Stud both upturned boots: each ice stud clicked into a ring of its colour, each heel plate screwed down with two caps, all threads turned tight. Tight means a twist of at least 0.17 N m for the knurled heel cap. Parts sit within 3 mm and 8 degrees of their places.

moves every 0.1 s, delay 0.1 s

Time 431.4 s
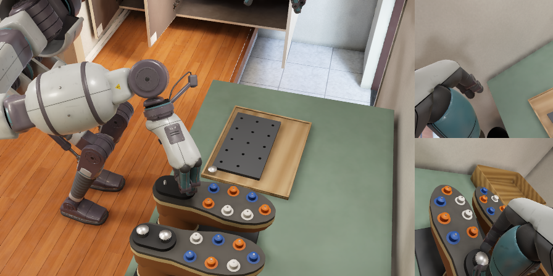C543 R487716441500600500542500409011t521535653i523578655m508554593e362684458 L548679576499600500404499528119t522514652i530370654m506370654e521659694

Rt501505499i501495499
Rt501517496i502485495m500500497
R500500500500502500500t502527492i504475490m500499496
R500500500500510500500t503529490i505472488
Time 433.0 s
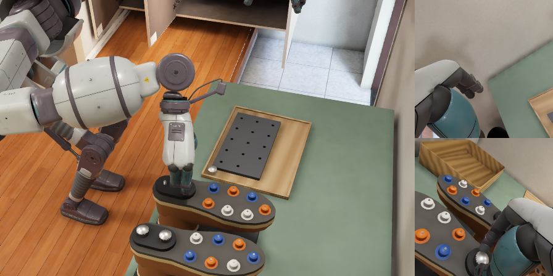C543 R487716441501600500481500402007t519537653i526575655m509555579e378679457 L548679576499600500404499528119t522514652i530370654m506370654e521659694

R500500501500515501500
hold
R499500500501501500500t511529490m500501500
hold
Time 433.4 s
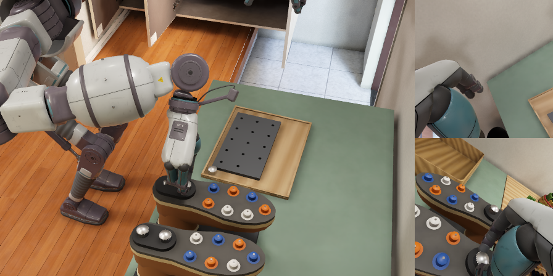C543 R487716441501600500468500405007t518537653i526575655m509555579e382678457 L548679576499600500404499528119t522514652i530370654m506370654e521659694

hold
R500500501500507501500e507489502
R500500501500514501500e511476504
R500500501501518500500e513468506
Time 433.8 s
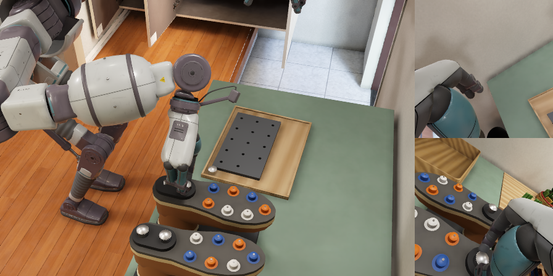C543 R487716441500600500459500409008t519537653i526575655m509556579e385673458 L548679576499600500404499528119t522514652i530370654m506370654e521659694

R500500501501518500500t512529490i503474490e514468507
R499500501500513500500
R499500500500506501500
Ri500473489
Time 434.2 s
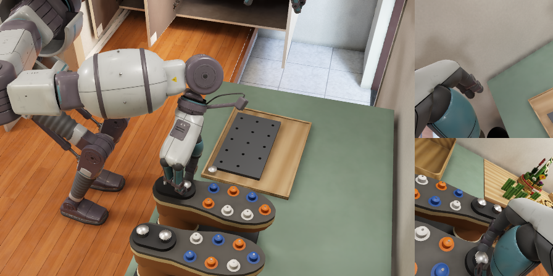C543 R487716441500600499443500418007t519538653i529574655m509556579e388665460 L548679576499600500404499528119t522514652i530370654m506370654e521659694

hold
Rt511525492i500475489
Rt505511498i501490497
Rt500501500i502500500
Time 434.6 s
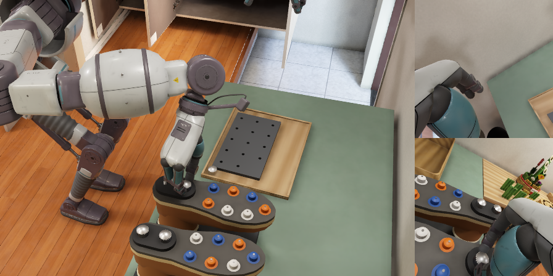C543 R487716441500600500443500418008t520537653i527574655m509556579e389665460 L548679576499600500404499528119t522514652i530370654m506370654e521659694

Rt499500500i501501500
Rt500500499i501501500
Rt500500499i501500500
R500500500t500499499i501502500
Rt501495500i500507500m500499503
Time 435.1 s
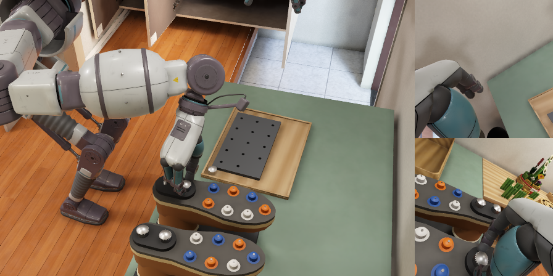C543 R487716441500600500443500418011t519535653i528576655m509556579e389665460 L548679576499600500404499528119t522514652i530370654m506370654e521659694

Rt502495500i497509499m500498508
Rt502497501i496509500m500498509
Rt502501501i496504500m500499509
Ri497499500m500500506
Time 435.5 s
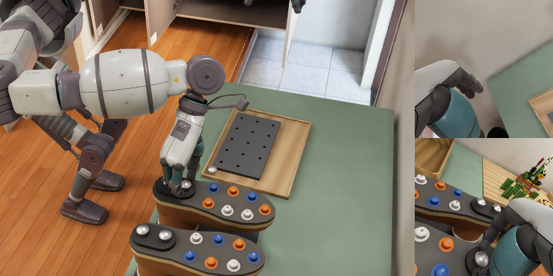C543 R487716441500600500443500418019t520530653i525586655m509554587e389665460 L548679576499600500404499528119t522514652i530370654m506370654e521659694

Rm500501504
Rm500501503
hold
hold
R500499500t500499500i499501500e498495501
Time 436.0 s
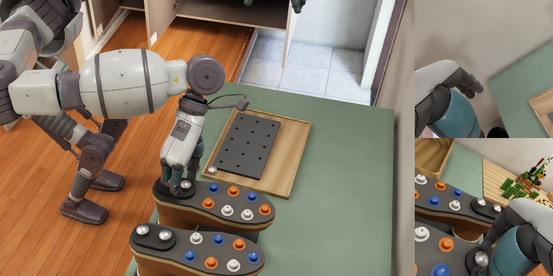C543 R487716441500600500443500418017t521532654i523584655m509554593e389665460 L548679576499600500404499528119t522514652i530370654m506370654e521659694

R500497500
R500493500
R500490500e500492502
R500486500e501488503
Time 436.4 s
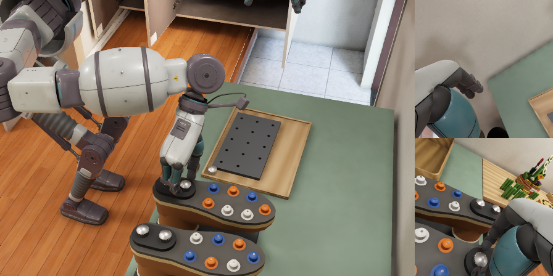C543 R487715441500600500443500418018t521531654i523585655m509555593e389663460 L548679576499600500404499528119t522514652i530370654m506370654e521659694

R501483500e499488503
R501488500500500499500e500492502
Re500496501
R500500500
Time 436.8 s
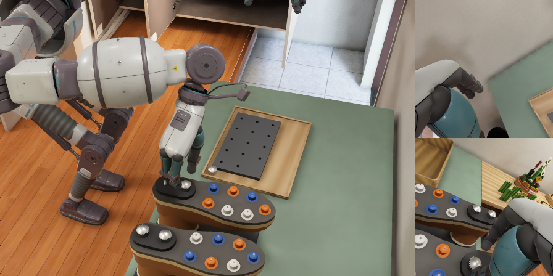C543 R487709441501600500443500418018t521531654i523585655m509555593e388659461 L548679576499600500404499528119t522514652i530370654m506370654e521659694

hold
hold
hold
R501500500500500501500
R501499499500498501500
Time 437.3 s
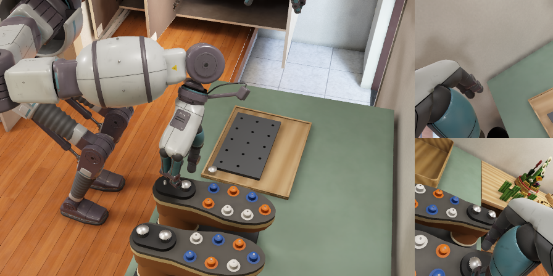C543 R487709441501600500443500418018t521531654i523585655m509555593e389659461 L548679576499600500404499528119t522514652i530370654m506370654e521659694

R500499500500488501500e491512496
R499499500500475500500e478529491
R499501499500463500500e469541489
R499500499500457500500e464541491
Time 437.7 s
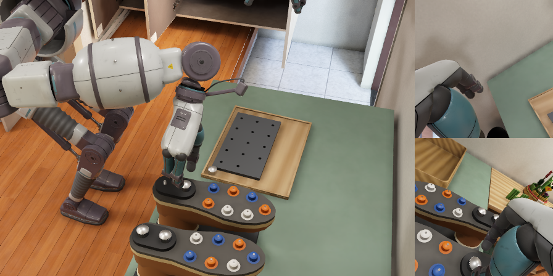C543 R488709441499600500465500406018t521531654i523585655m509555593e382668459 L548679576499600500404499528119t522514652i530370654m506370654e521659694

R499500499499460499500e465536494
R500498500499468499500e471530496
R501495502500481499500
R502492507500491499500
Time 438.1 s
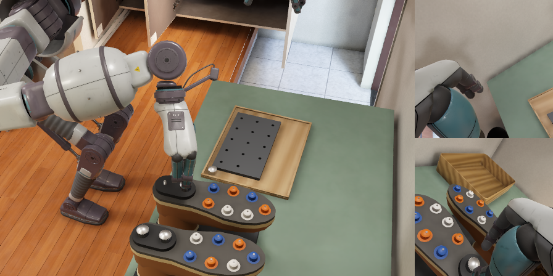C543 R487708441499600499516500401018t521531654i523585655m509555593e371680457 L548678576499600500404499528119t522514652i530370654m506370654e521659694

R506494517500493499500
R509498527500489500500
R512501536500485500500
R514502542501483500500
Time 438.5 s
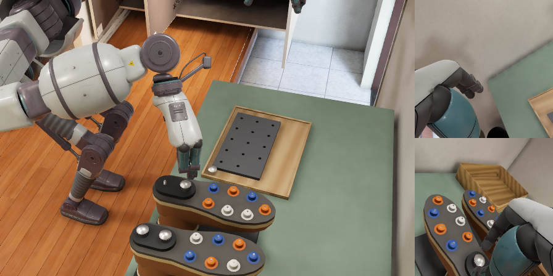C543 R490706449499600499530499405018t521531654i523585655m509555593e372680457 L548679576499600500404499528119t522514652i530370654m506370654e521659694

R514505544501483500500
R514509543500483500500
R513515539500482500500
R511520534501482499500
